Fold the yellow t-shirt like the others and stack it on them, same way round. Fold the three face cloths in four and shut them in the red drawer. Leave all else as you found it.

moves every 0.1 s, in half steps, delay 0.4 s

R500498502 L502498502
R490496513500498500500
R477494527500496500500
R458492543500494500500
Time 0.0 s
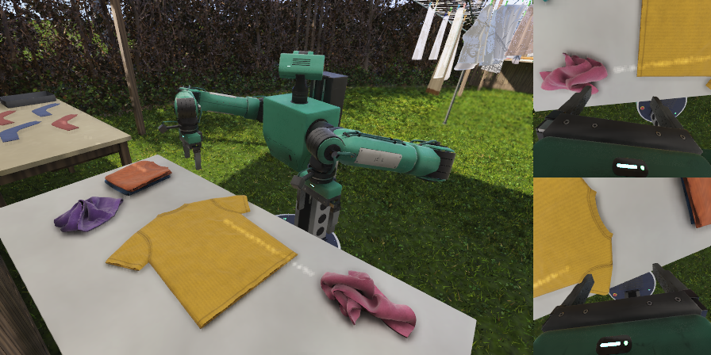C529 R431623497500600500445500583110e410582587 L537618403500600501445499583110e623584431

R447490554500492500500
R438488563500490500500
R436486567500488500500
R434486566500488500500
R434486566500490500500
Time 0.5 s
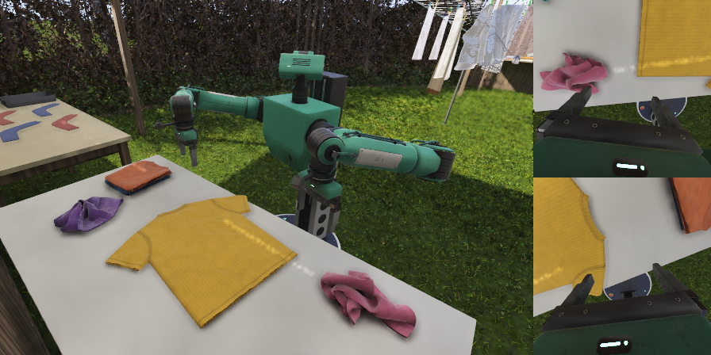C529 R423622505500600500441500581110e408583596 L537618402500600501445499583110e623584431

R434488566500490500500
R434488566500488500500e497500558
R433486568500488500500
R434486566500490500500
R438488563500490500500
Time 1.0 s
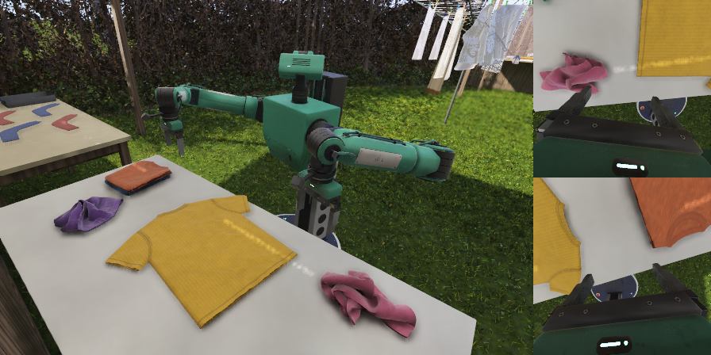C529 R406619521500600500434500575110e405584610 L537618402500600501445499583110e623585431

R443490558502490500500
R452490549502492502500
R461492538500494502500
R479494526
R492498513
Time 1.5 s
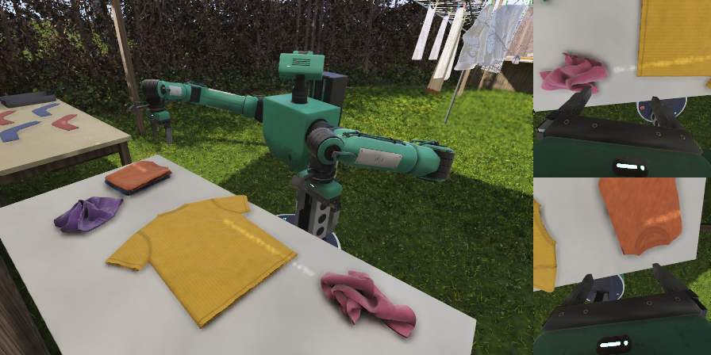C529 R388616538501600500426501567110e404585626 L537618402500600501445499583110e623585431

hold
hold
hold
hold
hold
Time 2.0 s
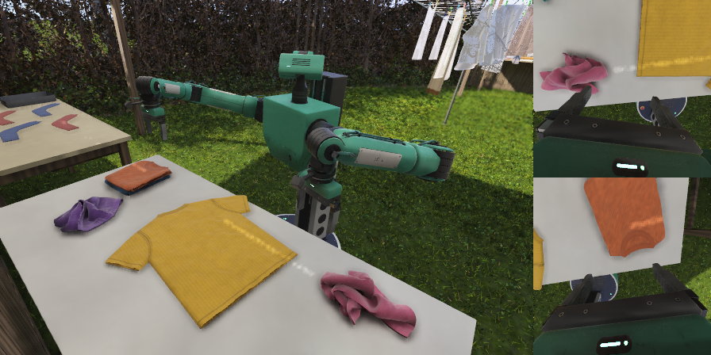C529 R381615545500600500423500564110e405586632 L537618402500600501445499583110e623585431

R502496504
hold
R502498502
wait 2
B503503504
B512510514
B523519527
B532528538
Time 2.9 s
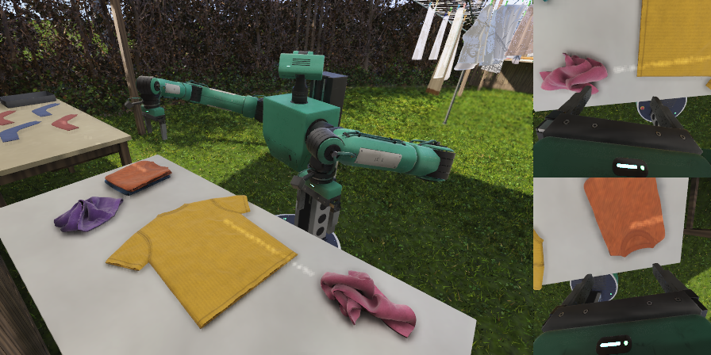C529 R381614545500600500423500564110e405586632 L537618402500600501445499583110e623585431

B538535546
L504500498 B542539551
B542539552
B539536549
B534531542
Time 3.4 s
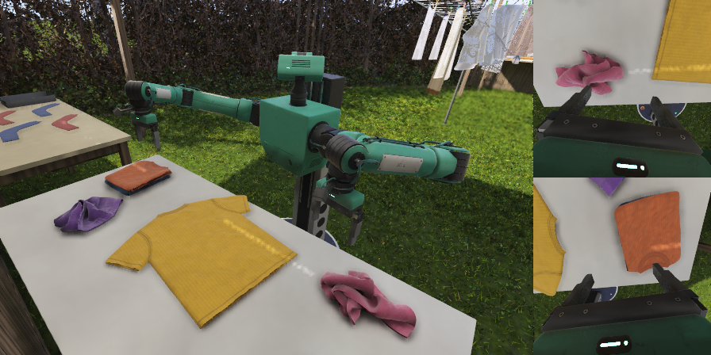C529 R380615515500600500418500557110e398586609 L549618388500600501437500578110e630584425

B527524532
B516514520
hold
hold
hold
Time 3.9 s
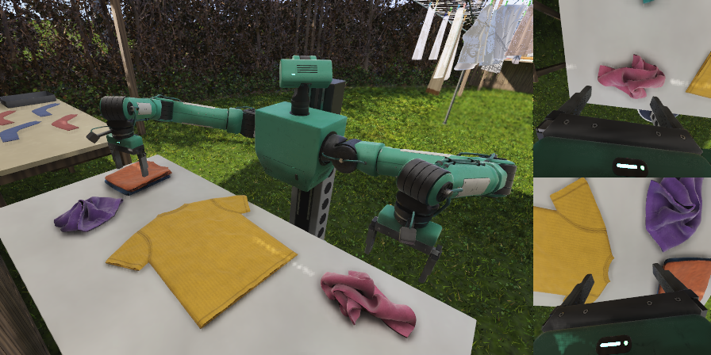C529 R389614457500600500409500541110e389586551 L578618362500600501424499565110e651585413

hold
hold
hold
hold
hold
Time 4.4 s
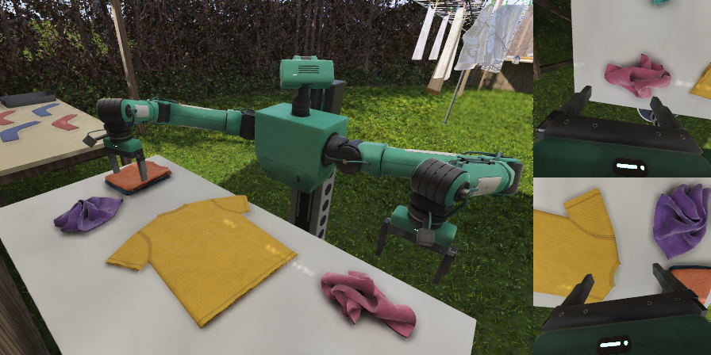C529 R391614452500600500408500539110e388586541 L581617361500600500423500564110e655585412

hold
hold
R500498502 L502496502
R500490502e500492496 L502488504e498484500
R500476504e500480496 L500476504e498472500
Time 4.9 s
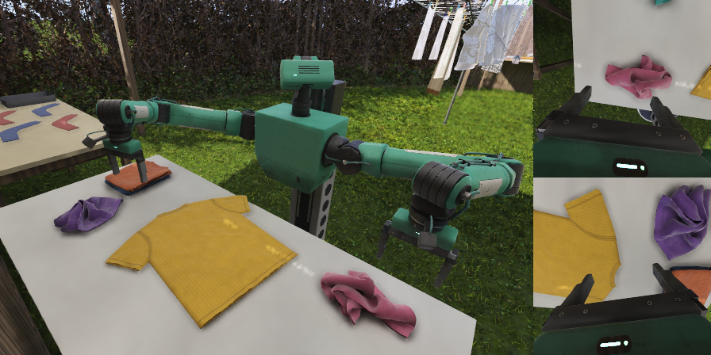C529 R391614451500600500408500539110e389586540 L581618360500600501423499564110e655584412

R502464504e500468498 L500464504e498460500
R502456504e500460496 L502454504e498450500
R500446502e501454494 L502444502e496442502
R500450502e501456494 L500450502e496446500
R500454502e500458496 L500456504e498450500
R500458502e500458498 L500458504e498452500
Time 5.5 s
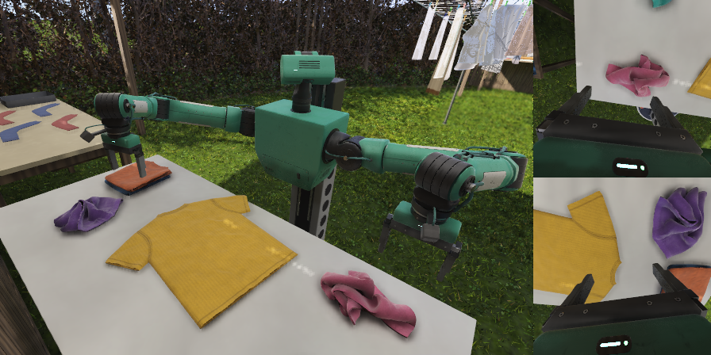C529 R391608451500600500408500539110e389581540 L581612360500600501423499564110e655580412

R500458504e500460498 L502456502e498452500
R500460504e500460498 L502458502e498454500
R500460504e500460496 L502458504e498454500
R502460502e500462496 L500460504e498456500
R502460502e500462496 L500460504e498454500
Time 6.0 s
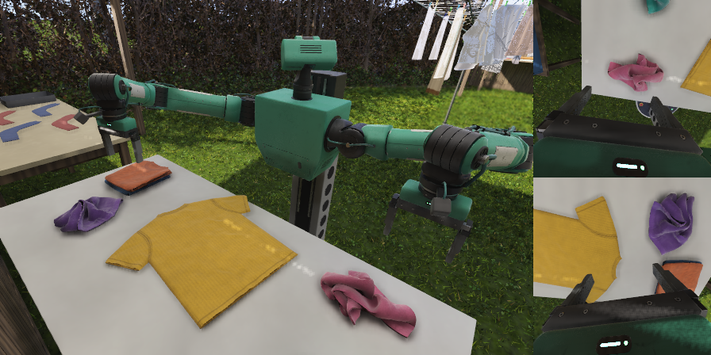C529 R391596450500600500408500539110e389569540 L581599360500600501423499564110e655567412

R500460502e500462496 L502460504e498454500
R500458504e500462496 L502458504e498454500
R500462504e500464496 L500460502e498456498
R500468504e498464498 L500468502e498460498
R500480502e500472500 L502480504
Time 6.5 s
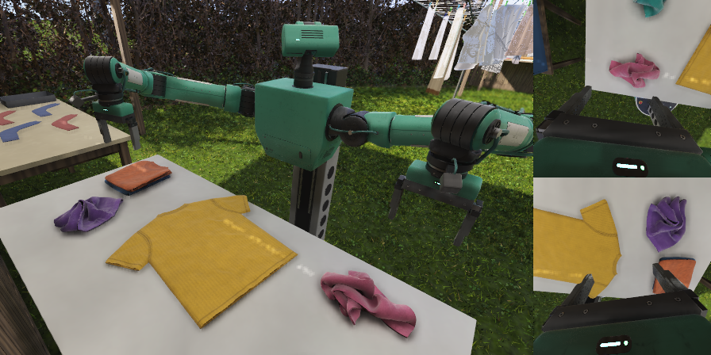C529 R391585450500600500408500539110e389558540 L581588360500600501423499564110e655556412

Re500492498 L502492504
hold
R500498504
R500498504
hold
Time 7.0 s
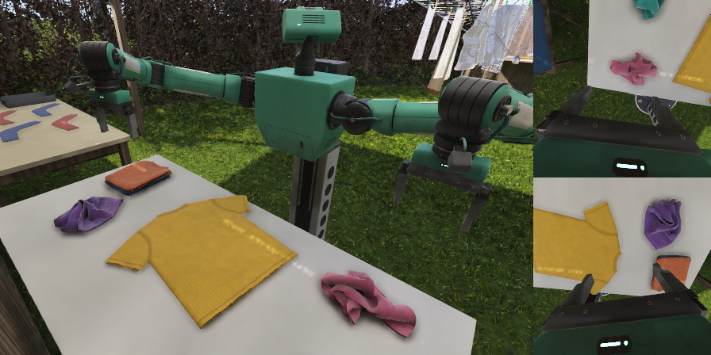C529 R391577450500600500408500539110e389548541 L581581360500600501423499564110e655547412

R502494504 L502494504
R500484502e500486496 L502482504e498476500
R500468502e500468496 L500466504e498460500
R502454504e500458496 L500454504e496448500
R501452506e500458496 L502452504e496448500
R500458504e500460496 L502456504e498450500
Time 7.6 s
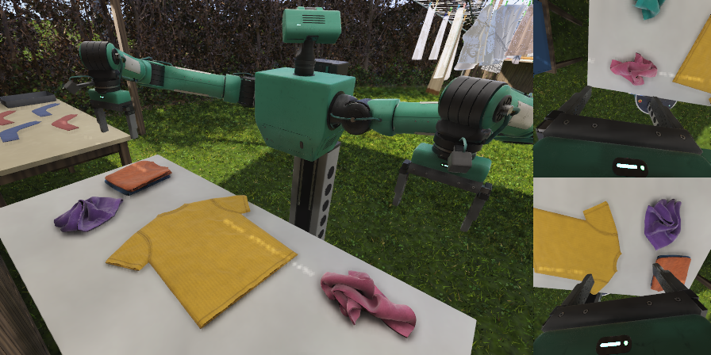C529 R391577451500600500408500539110e389548541 L581580360500600501423499564110e655547412

R500470502e500468496 L502470504e498462498
L500486502e496478498
hold
hold
L502496504
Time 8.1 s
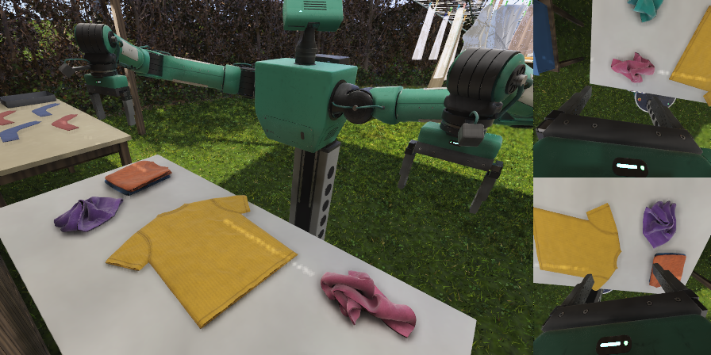C529 R391566451500600500408500539110e389538540 L581569360500600501423499564110e655536412

hold
hold
L502500504
L502510504500498500500
L503522504502494500500e504504502
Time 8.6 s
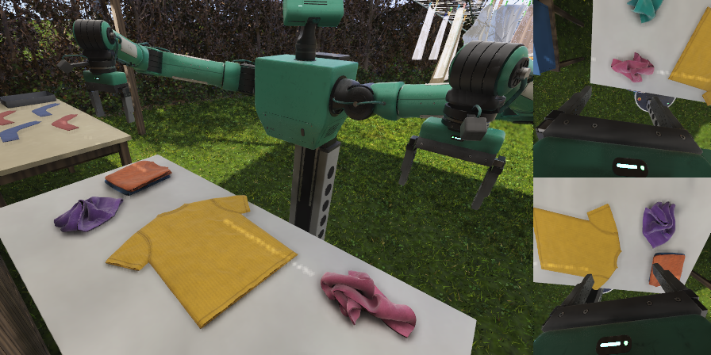C529 R391565450500600500408500539110e388536540 L581568359500600501423499564110e655535412

L505534505502492500500e502510500
L503544504502492500500e502518498
L501556506502492498500e502528496
L499566512504490498500e502534496
L494576515504488498500
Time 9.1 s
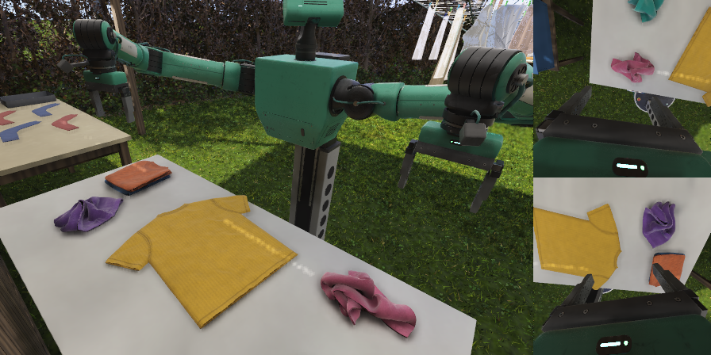C529 R391564450500600500408500539110e388536540 L582572360500600502421499561110e656538412

L486582518504490500500e499546492
L479588526506492501500
L468594532506492499500e488570482
L455596539504494498500e480582479
L443592541504498500500e473578477
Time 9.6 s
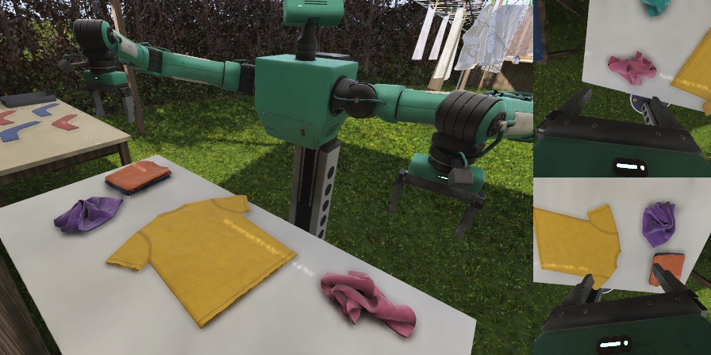C529 R391564450500600500408500539110e388536540 L581588361500600505416498554110e657546411

L434590548e465570474
L427584556502502500500e459562471
L422576563500504500500e452558468
L419568567500508502500e446552467
L419560571500510502500e442544467
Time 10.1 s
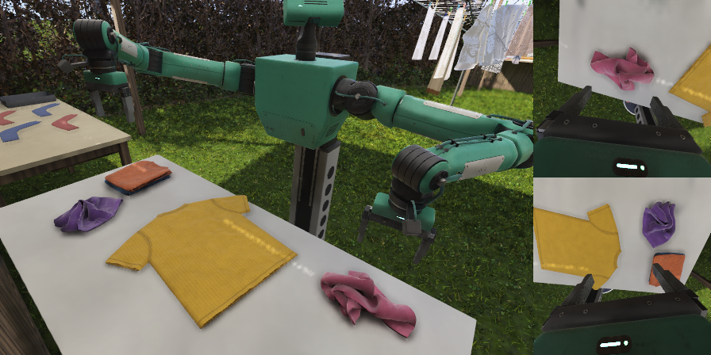C529 R391564450500600500408500539110e388536540 L570614370500599510413495549110e653562407

L423554573498510502500e438536466
L427546574496512502500e436530466
L433538572496512502500e436522466
L441532569496512503500e437514470
L450526564496514503500e439508472
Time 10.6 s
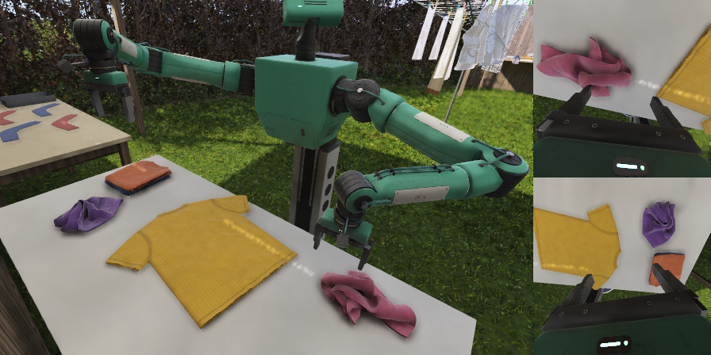C529 R391564450500600500408500539110e388536541 L548635387501599511416495554110e640576399

L459522559494514501500e441502473
L467518552494512501500e446500477
L474514547496510502500e454496480
L481510540496510502500e456496485
L486508533496508502500e465496488
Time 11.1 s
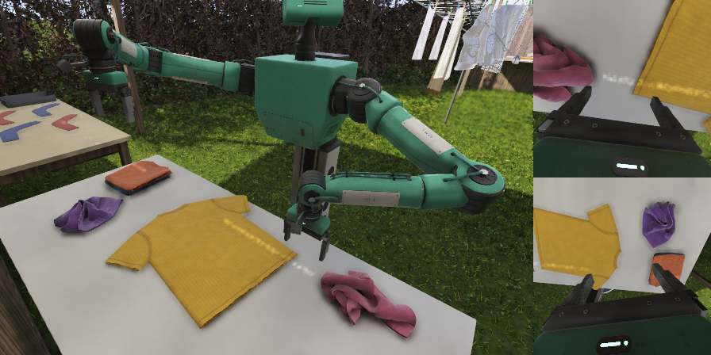C529 R391564451500600500408500539110e388536541 L531646406500600506423496564110e623581390

L491506525498506502500e473494491
L496502518498504500500e481494492
L499500510
L500500504
hold
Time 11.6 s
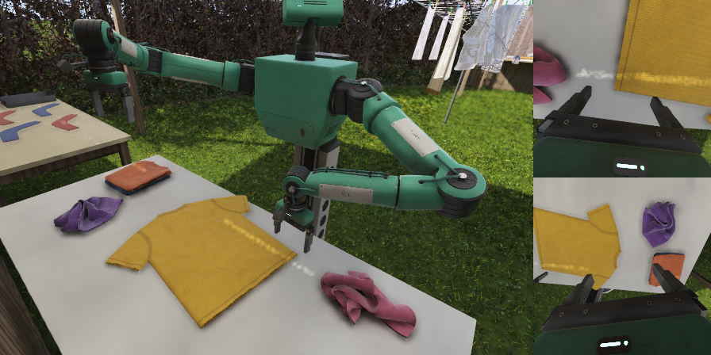C529 R391564451500600500408500539110e388536541 L524650417500600501430499571110e610581385

hold
hold
hold
hold
L504498502
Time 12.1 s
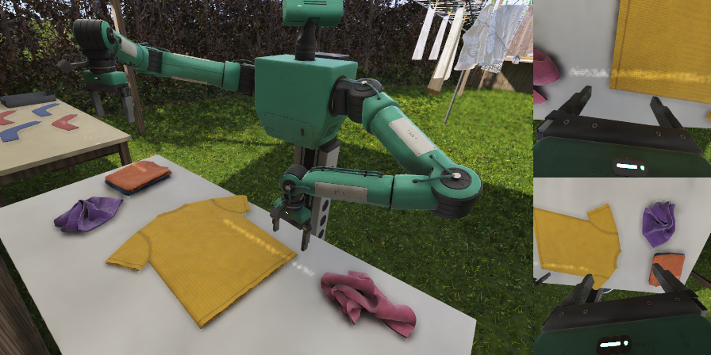C529 R391564451500600500408500539110e388536541 L523651420500600500431500572110e608580384

L504496502
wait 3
R515512510500502500460
R530528518500504500460
R544540523500506500460
R551546526500506500460
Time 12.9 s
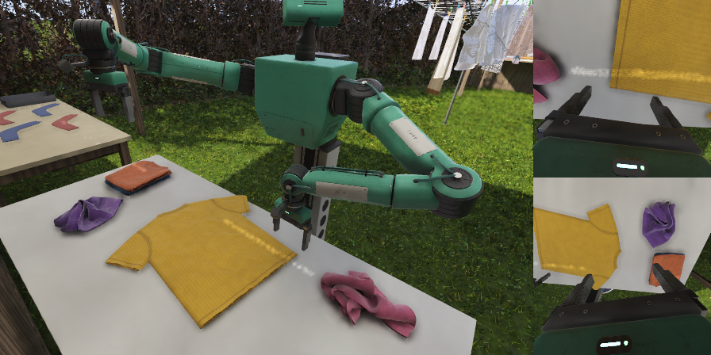C529 R391564451500600500408500539110e388536541 L523651420500600500431500572110e608580384

R557552529500506500477
R559556529500508500500
R561556532500508500500
R561556532500508498500
R561556532500508498500e499516512
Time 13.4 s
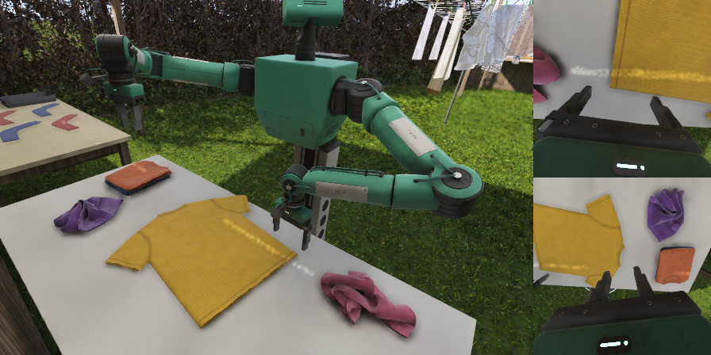C529 R401574456500600500410500543039e387540545 L523651420500600500431500572110e608580384

R561556530500508500500e497516512
R561554532500508500500
R561556532500506498500
R559558531500506498500
R559556529500508500500
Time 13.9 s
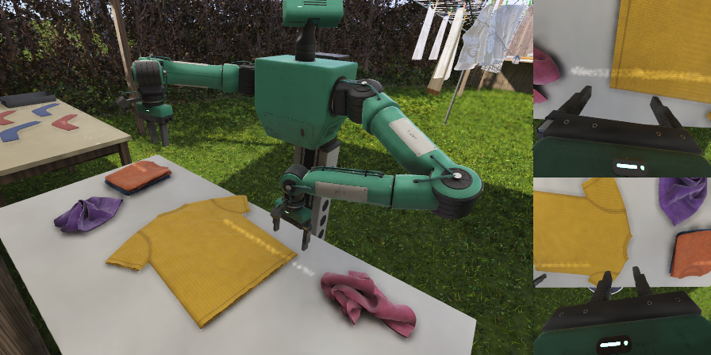C529 R417591464499600500414500550039e386546550 L523651420500600500431500572110e608580384

R561556530500508500500
R561556532500508500500
R561556532500508500500
R561556530500508500500e500528484
R559556529500508498500e502530482
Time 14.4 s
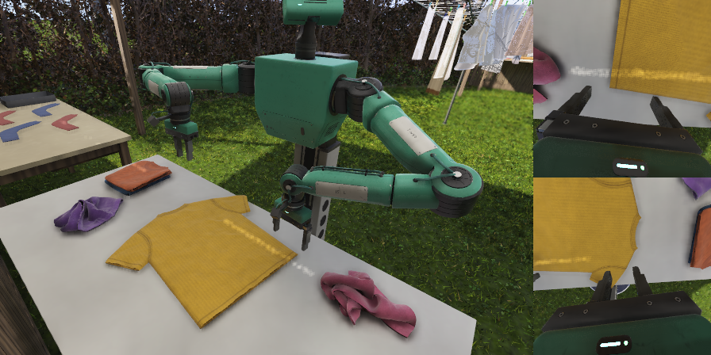C529 R434607471500600500417500556039e386553551 L523651420500600500431500572110e608579384

R559556531500506498500e507534477
R559554531500506500500
R561556532498508500500
R561556532500508500500
R559556529500508500500
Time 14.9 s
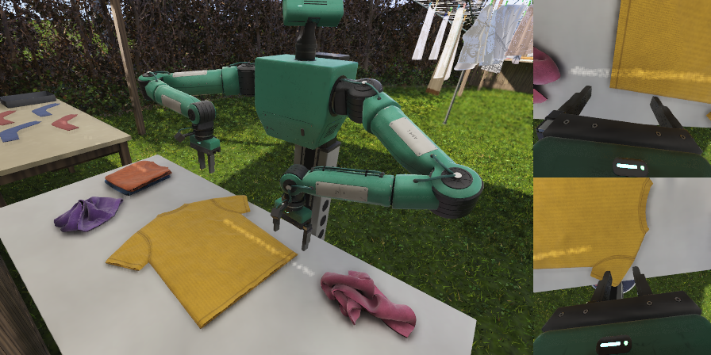C529 R452625480500600500422500563039e387563546 L523651420500600500431500572110e608580384

R559556529500508500500
R559556531500508500500
R555550529500506500500
R549544526500506500500
R540536521
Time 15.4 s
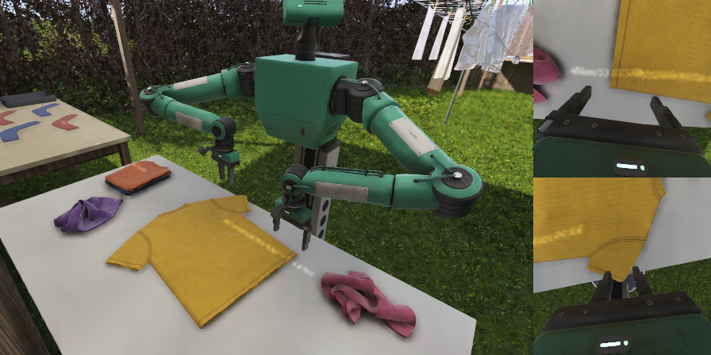C529 R468641488500600500427500569039e390577537 L523651420500600500431500572110e608580384

R528528516498504498500
R515514510
R503502504500500500500
hold
hold
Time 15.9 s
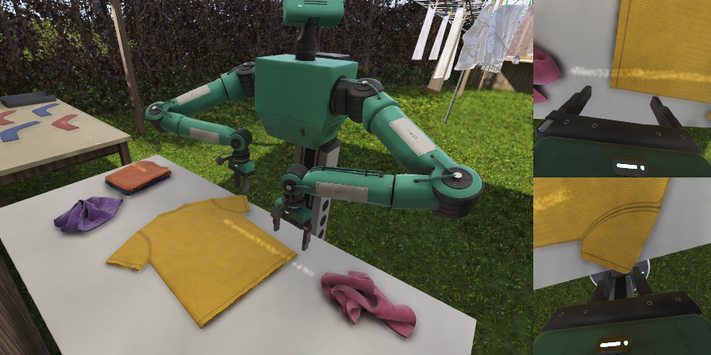C529 R480652494500600500431500572039e395588532 L523651420500600500431500572110e608580384

R500506500 L502506504500500500460
R498512498 L502516504500500500460
R495518495 L501524506500500500460
R493522493 L501528506500500500460
R493524493 L503530506500502500477
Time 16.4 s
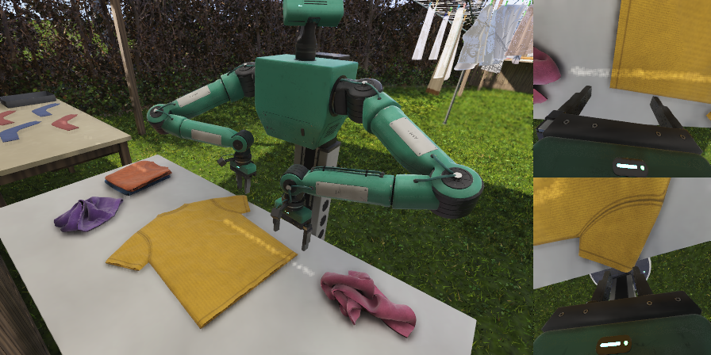C529 R481653494500600500431500572039e396590532 L523651420500600500431500572110e608580384

R493522493 L503530506
R495518493 L501524506498500502500
R497512496 L501514506
L502506504500500500500
hold
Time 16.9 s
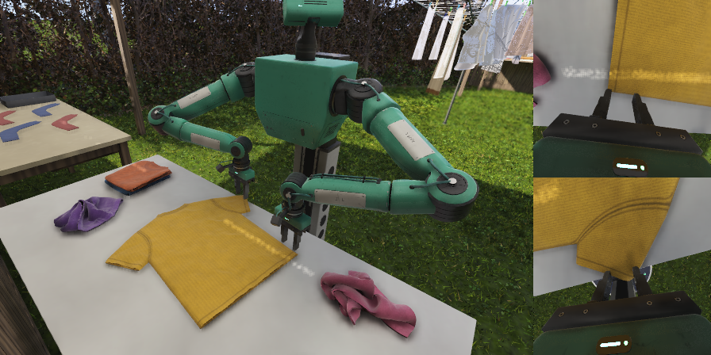C529 R479659492500600500431500572039e397592533 L524659421500600500432500573040e607583385

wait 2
R500500502
R500504502 L500502502
R502504502 L500504502
R502504502 L500504502
R500504502 L502504502
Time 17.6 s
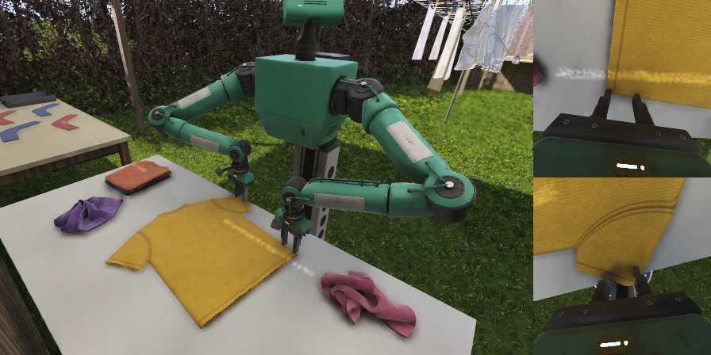C529 R478662491500600500431500572039e397593533 L524662422500600500432500573040e607585386

R500504502 L502504502
R502504502 L500502500
R502504502 L500502500
R500504502 L500504502
R500504502 L500504502
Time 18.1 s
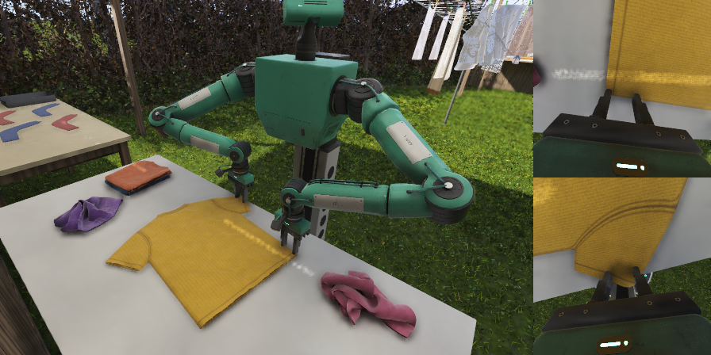C529 R478663491500600500431500572039e397593533 L524663422500600500432500573040e607586386

L500502502
hold
hold
R500504502
L500502502
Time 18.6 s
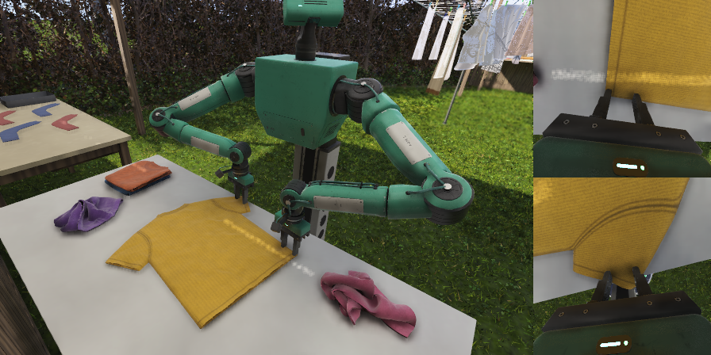C529 R478664491500600500431500572039e397594534 L524664422500600500432500573040e607586386

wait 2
R500502502500500500490 L500504502500500500490
R500504502500500500490 L497504506500500500490
R500504502500500500492 L495502507500500500490
L495502509502500500493
R500502502500500500492 L493504509502500500490
L493504509500500500500
R500504502500500500493 L495502509500500500491
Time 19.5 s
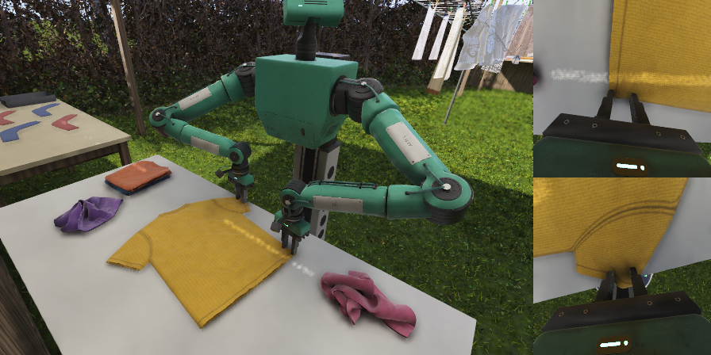C529 R478664491500600500431500572030e397594534 L524664422500600499432500573030e606587386

R500504502500500502493 L495502511500500500491
R500504502500500502495 L495504509
hold
hold
hold
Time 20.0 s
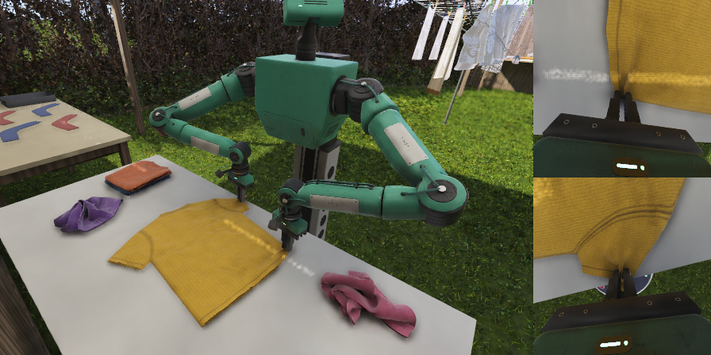C529 R478664491500600500431501572006e397594534 L522664424500600499431500573008e604588386

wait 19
R491490495504500498500 L496496500504500498500
R484476486507500495500 L491488495507500495500
R480466481505500493500 L487480490507500493495
R476462479505500493500 L487474490507500493500
R474460479507500493500 L487474488507500493500
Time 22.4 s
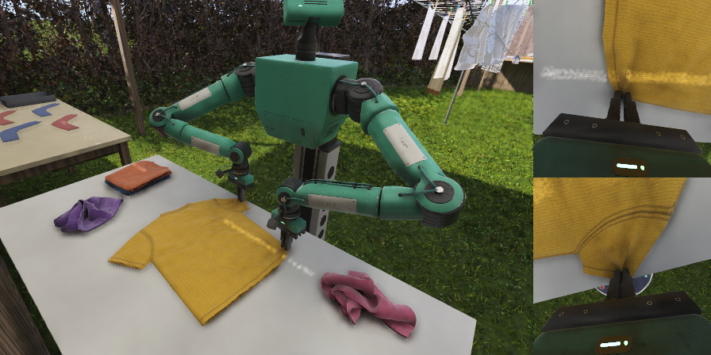C529 R478664491500600500431500572004e397593533 L521664424500600500431500573007e603588386

R473458475509500493500 L486474486507500493500
R471458472509500491500 L484474486509500491500
R467460470509500489500 L482472484509500491500
R465460470509500489500 L482474484509500489500
R466460468509500489500 L482476484511500489500
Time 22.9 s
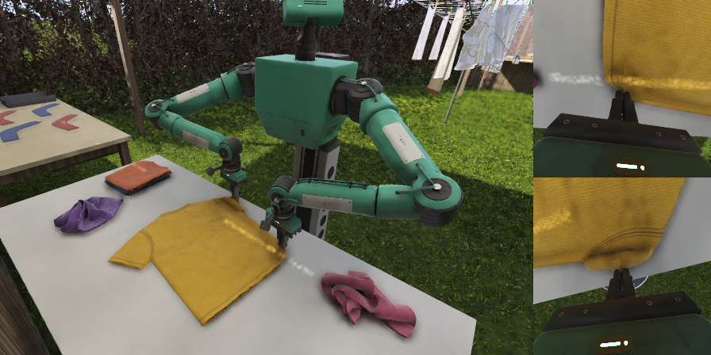C529 R472655486506600506431500573004e394586535 L518659422506600506431500573003e599586384

R464464465511500489500 L478476481511500489500
R466470468511500491500 L480480481509500489500
R480482481507500495500 L489488491505500493500
R495492495 L498494498
hold
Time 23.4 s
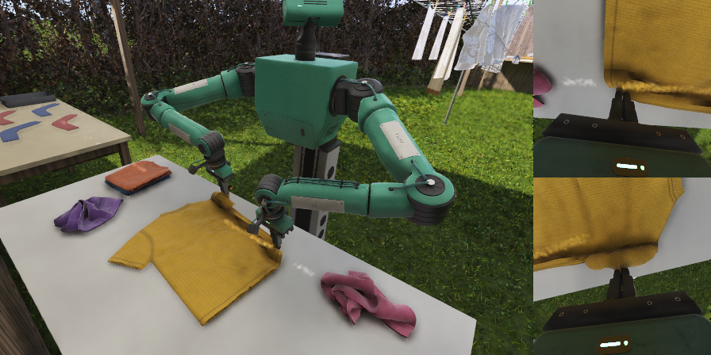C529 R463644477516598515431501573004e391577536 L513652417515598515431499573003e593584382

L502498502
R500500502
hold
hold
hold
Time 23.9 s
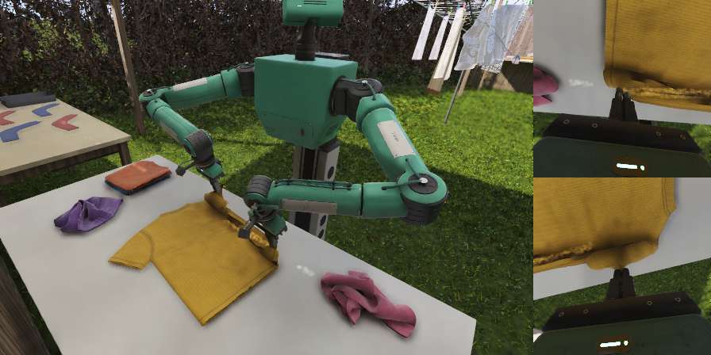C529 R458639472520596520431500573004e390575534 L510650414521596520431500573003e588583382

hold
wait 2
R486490486503500494500 L493492493504500497500
R467484470507500489500 L484486484509500491500
R460492463510500487500 L476492479512500487500
R460506463511500489500 L476502479510500487500
